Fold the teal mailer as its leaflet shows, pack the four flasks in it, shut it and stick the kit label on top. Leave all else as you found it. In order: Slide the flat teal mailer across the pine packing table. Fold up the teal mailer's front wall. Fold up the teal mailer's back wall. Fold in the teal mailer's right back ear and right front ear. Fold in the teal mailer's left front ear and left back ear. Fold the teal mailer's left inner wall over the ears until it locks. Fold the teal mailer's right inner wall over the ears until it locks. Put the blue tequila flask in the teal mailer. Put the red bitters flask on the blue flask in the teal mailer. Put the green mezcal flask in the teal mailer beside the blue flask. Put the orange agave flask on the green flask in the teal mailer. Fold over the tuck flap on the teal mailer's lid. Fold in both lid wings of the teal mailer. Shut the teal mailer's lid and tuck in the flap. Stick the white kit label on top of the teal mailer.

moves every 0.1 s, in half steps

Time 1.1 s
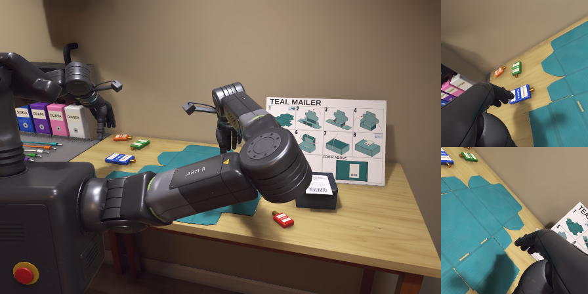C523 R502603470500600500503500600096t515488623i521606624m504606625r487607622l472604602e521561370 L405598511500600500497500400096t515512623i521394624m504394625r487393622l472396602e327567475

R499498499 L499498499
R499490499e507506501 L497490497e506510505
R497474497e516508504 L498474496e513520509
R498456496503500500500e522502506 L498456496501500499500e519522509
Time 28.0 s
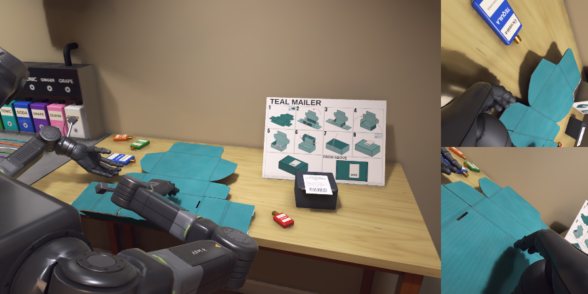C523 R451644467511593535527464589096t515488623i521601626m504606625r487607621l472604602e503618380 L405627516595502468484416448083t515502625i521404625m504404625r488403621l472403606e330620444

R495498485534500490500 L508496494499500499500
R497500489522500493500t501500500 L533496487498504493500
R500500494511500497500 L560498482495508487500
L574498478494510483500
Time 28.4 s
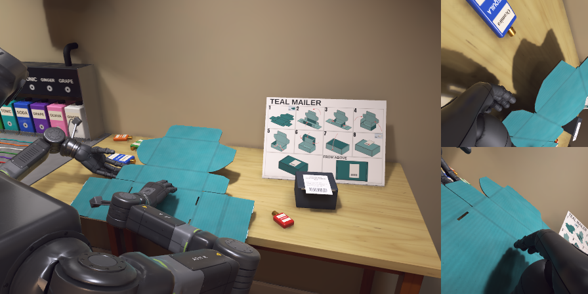C523 R451643465515586549525449582096t514489623i521601626m504606625r487607621l472604602e504622377 L411626514594497465479416450083t515502625i521404625m504404625r488403621l472403606e334622445

L577498478494512483500
L575498477496512483500
R501504501497500500500 L571498476498510485500e541516505
R505506507482500505500t502499500 L548504474508504488500
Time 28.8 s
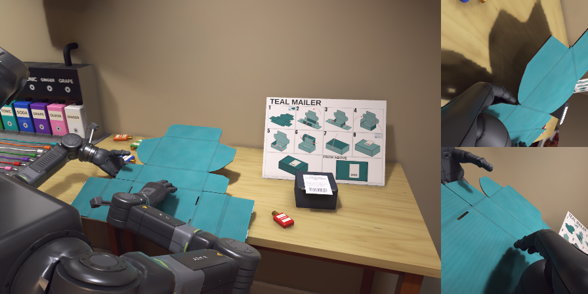C523 R451643465515586548525450583096t515489623i521601626m504606625r487607621l472604602e504621377 L427626509590485458465418455083t515502625i521404625m504404625r488403621l472403606e344626446

R505508513466500510500t502499499e493474523 L526508472521498492500
R505508515455500513500t502499499 L513514471529494494500
R505510513455500513500 L510514471531494496500
R505512513455500513500t502500500 L511514470529494494500
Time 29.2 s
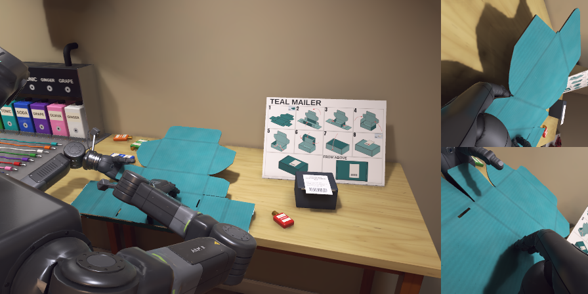C523 R451645467507597523528476593096t516487622i521601626m503605625r487607621l472604602e502616382 L430629504590488458463429441085t515502625i520401624m504404625r488403621l472403606e341632441

R506514511454500515500t500501500m501501500 L514512467529494494500i501504501
R505516507462500512500t502500501 L517510467529496494500i501506502
R501514501473500508500t499501501m503502501 L516510468532496494500i501507502
R499512499t500501501i500505498m503501501 L510508471538498494500i502508502
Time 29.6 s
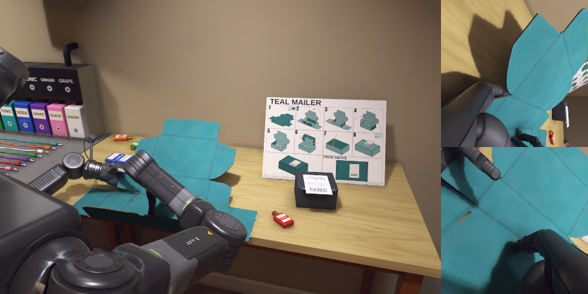C523 R452647469501600500529500596096t517487623i521601626m502606624r487607621l472604602e497612387 L432633500591494459464441428086t515502625i520399624m504403625r488403621l472403606e339638434

Rt498501500 L502508474545502498500i501509502
R498512496494498503500m504501501 L499512475547504499500i501509502
Rt499500500 L499514475548504501500l500499500
Ri501504499 L499514477548504501500i500508501
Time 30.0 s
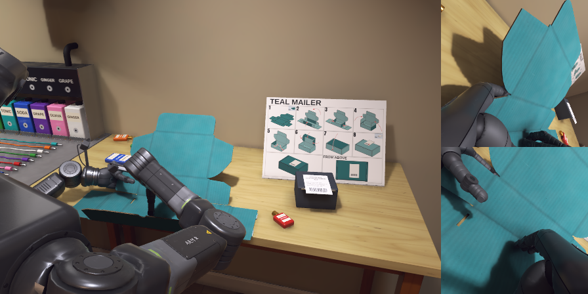C523 R452647468500600497530503595096t516488623i521602625m503606625r487607621l472604602e497612387 L432636495591507459463471412083t515502625i522403626m504404625r488403621l473404606e338642428

Rm504502501 L499512480547504502500i499503501r500502500l500501500
Rm504502501 L499512483545504504500t500495500i499502500m500502500r500506500l500503501
L499510489547504505500t499500500i499500500m500501500r499500500l499498499
Rm504502502 L498508493548502506500t500501500r500498500
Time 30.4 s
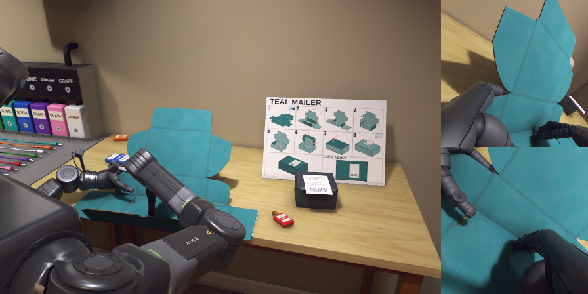C523 R452647468500600497530503595096t515488623i521605624m503606625r487607621l472604602e497612387 L431638493589524462461500408080t515499625i521404625m504405625r488407621l473409608e338645424

L498506496548502506500t500502500i500502500r500497500l499495498
Rm504502501 L498504496548502506500
L497502497548504506500t500501500i501501500r500501500l499498499
Rm504503501 L497502497548504506500t500496500i501502500m500502500r500506500l500502501
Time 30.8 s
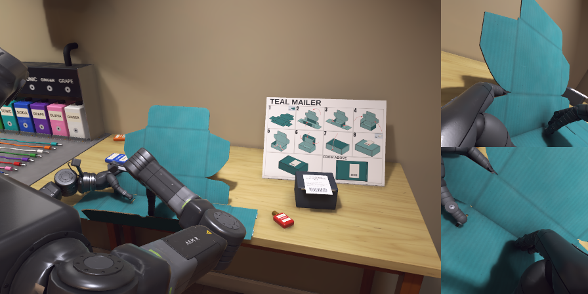C523 R452646468500600497530503595096t515488623i521605624m504606625r487607621l472604602e497612387 L429641493587539471459529414082t515502625i520405625m504405625r487404621l473406607e339647421

Rm504503501 L497502497547502505500t500499500i502500500m501500500r500501500l499498499
L500506497531502504500i502500500m500499500r500499500
L503510497514502502500m500499500
Rm504503500 L503516497i502500500
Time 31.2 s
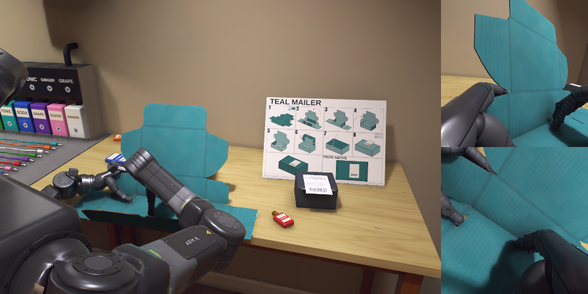C523 R452646468500600497530503595096t515488623i521605624m504606626r487607621l472604602e497612387 L428642493586546480457545422080t517500625i520405625m504405625r487405621l473407608e341649419

L504522496t497502499
L504522496t495503499
Lt494504499
Lt492506499
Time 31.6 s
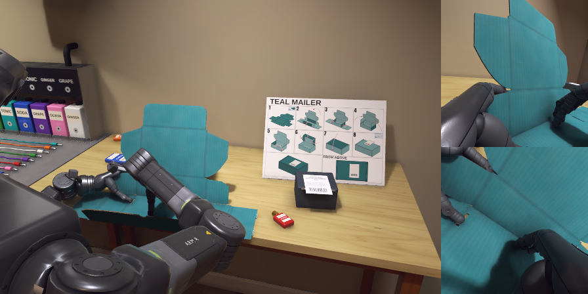C523 R452646468500600497530503595096t515488623i521605624m505608625r487607621l472604602e497612387 L428643493586547480457546423078t520498625i522405625m504405625r487405621l473407608e341649419

Lt491506499
Rm502500501 Lt490507498
R511496497497488503500t500502500i500499500m500498500r500498500l500499501 Lt489508498
R531466490504470504500t500508502i499496501m499496500e551486476 Lt488508498i500501501
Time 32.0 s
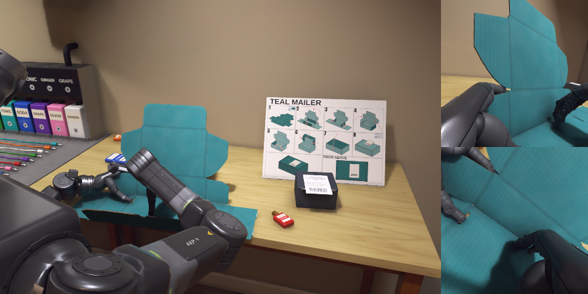C523 R453646468499600497524503597096t515489623i521603625m506608625r488606621l472603603e498612387 L428643494586547480457546422078t521498625i522405625m504405625r487405621l473407608e341649419

R552446485515468511500t500520504i499489503m498490501r500495500l500497502 Lt487509498
R570450477524484522500t500531504i499485503m499488501 Lt485509498
R577470470527504533500t500500499i500504499m499498500r500498500l500501500 Lt484509497
R584482468530518541500i501507497m500498499r500496500l500497501 Lt483509497i499501500
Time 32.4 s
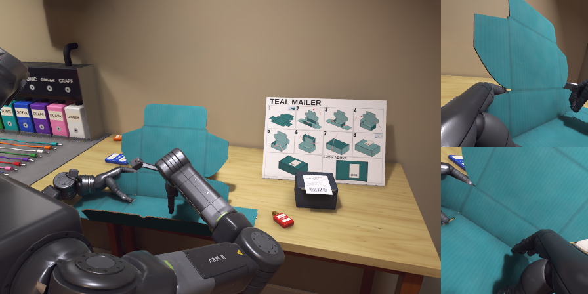C523 R466637464483597514518489598074t515507627i520593628m504599626r488602621l472602604e514614374 L428643494586547480457545422079t520499625i521405626m504405625r487405621l473407608e341649419

R585492469530524544500t500487497i501510497m500497499r500495500l500497502 Lt482509496
R586498471530524544500i500501499r500495500 Lt481510496
R594504472529524540500t500503499i500497499m500495500r500495500l501495503e535544388 Lt481510496
R599512474526522537500t500503500i500496500r500495500e526532394 Lt480510496
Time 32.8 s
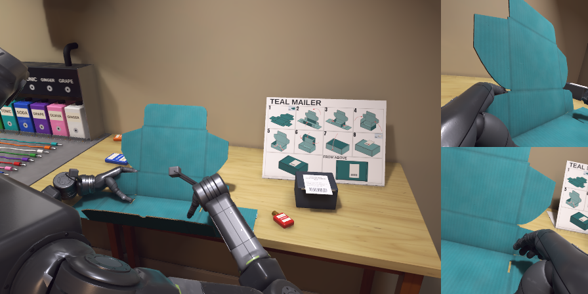C523 R481636459462585536536478591081t516499624i521597626m504595625r488596621l472598606e523625351 L428643494586547479457545422079t519499625i520405626m504405625r487405621l473406608e341649419

R608520477524520533500t499505500i500496499m500495500r500494500l500497501e520524401
R608524480523518532500i500495500l500497501 Lt479511495i501501499
R590520485518514525500t500507500i500497500m500499500
R546510494509508514500t501513500i500494501m500497500 Lt478511494
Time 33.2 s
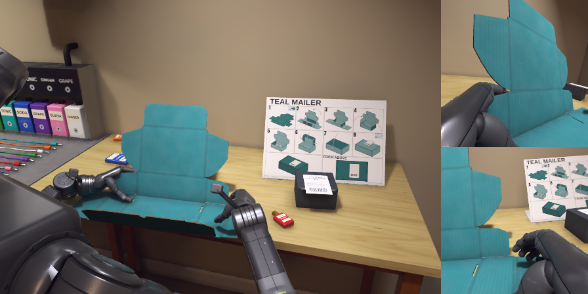C523 R503640455450567554553474581070t515506624i521591625m504590625r488590621l473589609e526629334 L429643493586546479457545422078t518499625i520407625m504405625r487405621l473406607e341649419

Rt500499500i500498500m500499500
R499500501500500500500 Lt478511494i502498500
R499500501i500501500m500501500
Ri500501500 Lt477510494l500498499
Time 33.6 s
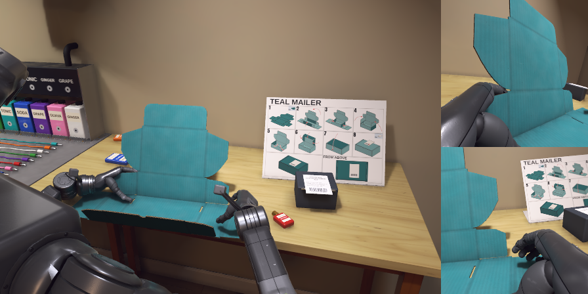C523 R503640455450567555554474580069t515505624i521589625m504589625r488590621l473589609e526629333 L429643493586546479457544421079t518499624i521406625m504405625r487405621l473406607e341649419

Li502498500
Lt480511494
R499500504 Lt482511494
R500502506 Lt484512495
Lt487512495
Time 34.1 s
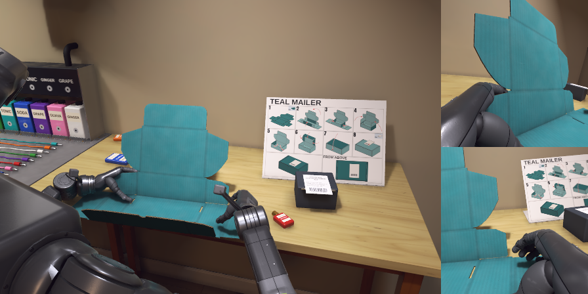C523 R503640456450567555554474580071t515504624i521590625m504590625r488590621l473589609e526629333 L429643493586546480458545421079t518499624i522405625m504405625r487405621l473407608e341649419

Lt488512495
Lt485512495i500499501
Lt485512496
R500498506 Lt487512496
R505500527 Lt491508498i499500500r500501500l499499500
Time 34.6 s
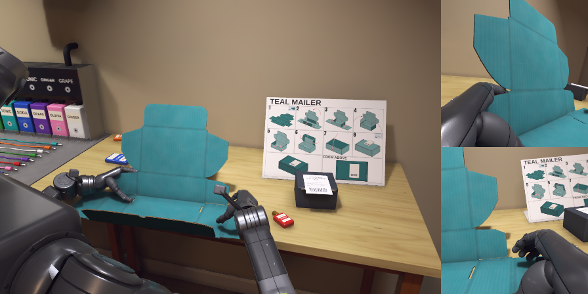C523 R503640456450567555554474580071t515504624i521590625m504590625r488590621l473589609e526629333 L429643494586546480458545422081t519500624i522403626m504405625r487405621l473406608e341649419

R514500550 Lt495498501i500503500m500502500r500504500l499501501
R518502566 Lt495492502i500506501m500503500
R516502569 Lt495489501i500507501m500504500
R503502565 Lt494493500i500504500m500502500
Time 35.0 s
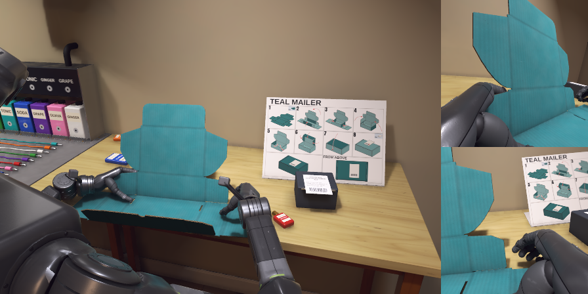C523 R506641466450567555554475580071t515504624i521590625m504590625r488590621l473589609e524627345 L428644494586547480457545422075t521497626i521406626m504407625r487408621l473409608e341649419

R487504556 Lt494497500r500502500l499500500
R463510531 Lt495501499i500501499m500502500r500504500l500502501
R446512505 Lt495505499i500499500m500498500r500495500l500494498
R451500471496498502500 Lt495506499i500498500r500494500
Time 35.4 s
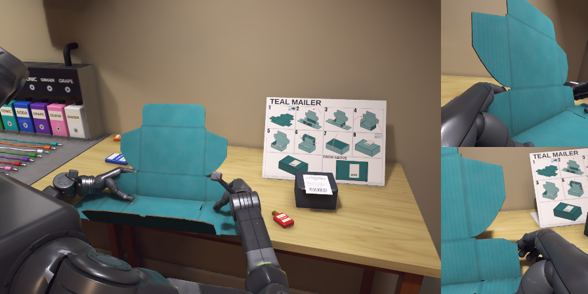C523 R501642476450567554553475581071t515504624i521590625m504590625r488590621l473589609e519629352 L428644494586548480456546422066t520491625i521410626m504409625r488411621l472411609e341649419

R467480448493496505500e518498468 Lt495507500m500497500
R466472442489492506500e527488468 Lt495507500i500498500
R455472448486490506500 Lt495507500m500499500
R443474467486490506500 Lt492508499i500498500m500499500
